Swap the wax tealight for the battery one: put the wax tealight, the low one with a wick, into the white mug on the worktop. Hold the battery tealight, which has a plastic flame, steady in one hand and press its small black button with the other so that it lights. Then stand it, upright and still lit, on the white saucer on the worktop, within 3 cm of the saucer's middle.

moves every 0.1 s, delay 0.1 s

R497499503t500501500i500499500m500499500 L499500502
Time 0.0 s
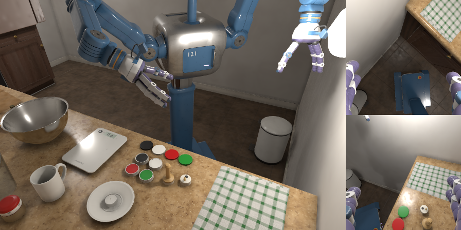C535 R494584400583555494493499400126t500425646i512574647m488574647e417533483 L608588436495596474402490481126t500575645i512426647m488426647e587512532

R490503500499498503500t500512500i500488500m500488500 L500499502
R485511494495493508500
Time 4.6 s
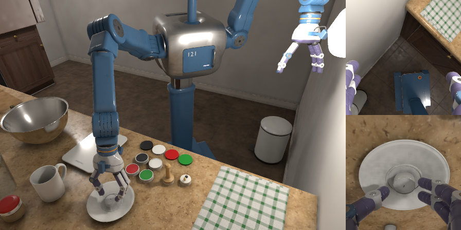C535 R446656358493596472597500478048t500467645i512532646m488532646e443553446 L608588436495596474402490481126t500575645i512426647m488426647e587512532

R497505502
hold
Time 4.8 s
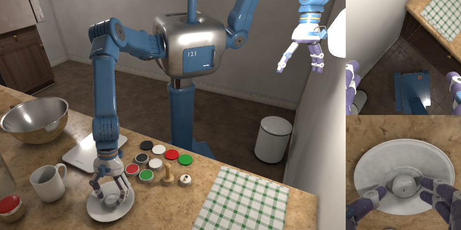C535 R446658358493596472597500478050t500466645i512533647m488533647e444554446 L608587436495596474402490481126t500575645i512426647m488426647e587512532

hold
Rt500505500i500495500m500495500
hold
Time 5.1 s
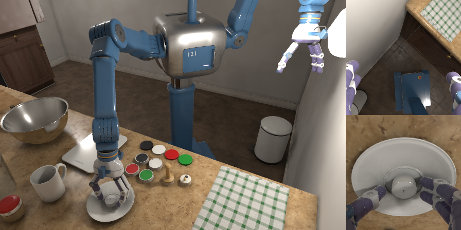C535 R446658358493596471598500478051t500465645i512533647m488533647e444554445 L608587436495596474402490481126t500575645i512426647m488426647e587512532

Rt500505500i500495500m500495500
Rt500505500i500495500m500495500
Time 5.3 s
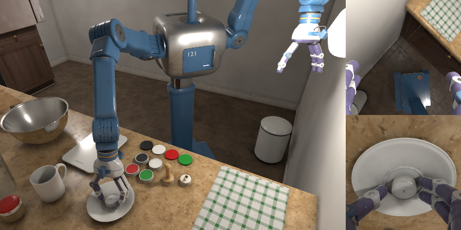C535 R446658358493596471598500478043t500469645i512530647m488529647e444554445 L608587436495596474402490481126t500575645i512426647m488426647e587512532

Rt500505500i500495500m500495500
Rt500505500i500495500m500495500
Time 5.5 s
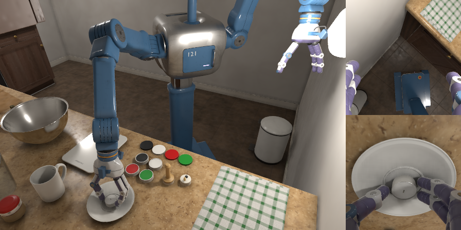C535 R446658358493596471598500478040t500471645i512528647m488528647e444554445 L608587436495596474402490481126t500575645i512426647m488426647e587512532

Rt500505500i500495500m500495500
Rt500501500i500495500m500495500
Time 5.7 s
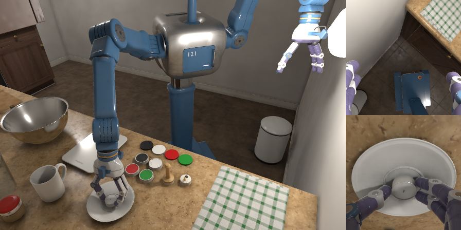C535 R446658358493596471598500478034t500474646i512525647m488525647e444554445 L608587436495596474402490481126t500575645i512426647m488426647e587512532

Rt500502499i500498499m500498499
Rt500507498i500496499m500495499
Rt500512497i500494498m500493498
Rt500512497i500493498m500492498
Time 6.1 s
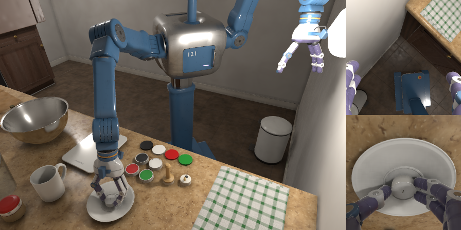C535 R446658358493596471598500478032t500475645i512524646m488523647e444554445 L608587436495596474402490481126t500575645i512426647m488426647e587512532

R497496504t500512497i500492498m500491498
R497488504i500491498
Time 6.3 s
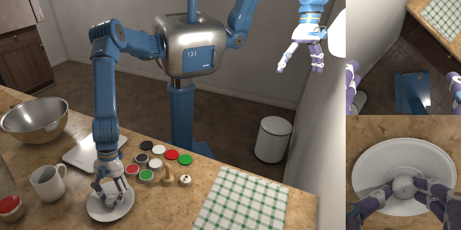C535 R446658358493596471598500478031t500476645i512524646m488523647e444554445 L608587436495596474402490481126t500575645i512426647m488426647e587512532

R497477504
R498463505m500490497
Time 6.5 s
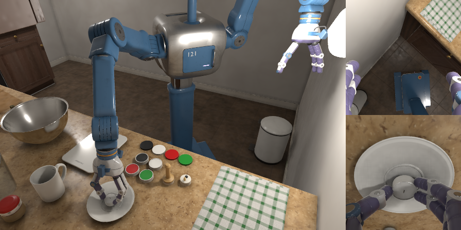C535 R446655358493596471598500478030t500476646i512524647m488523647e444554446 L608588435495596474402490481126t500575645i512426647m488426647e587512532

R497454505500502501500
R493449506
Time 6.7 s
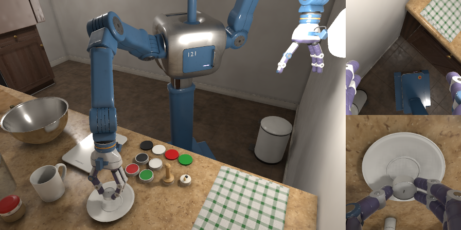C535 R446647358493595471597500478030t500476646i512524647m488523647e443550448 L608588435495596474402490481126t500575645i512426647m488426647e587512532

R488449506
R474459509501502500500
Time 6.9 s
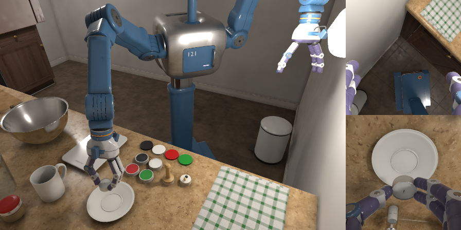C535 R445636358493595471597500477030t500476646i512523647m488523647e441545452 L608587436495596474402490481126t500575645i512426647m488426647e587512532

R460469513
R451483516500502500500
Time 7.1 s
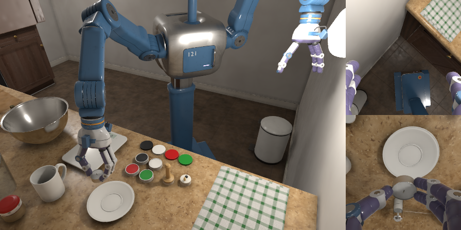C535 R437627360493596471597500476030t500476646i512523647m488523647e434542458 L609588436495596474402490481126t500575645i512426647m488426647e587512532

R447494517
R446499518501502501500
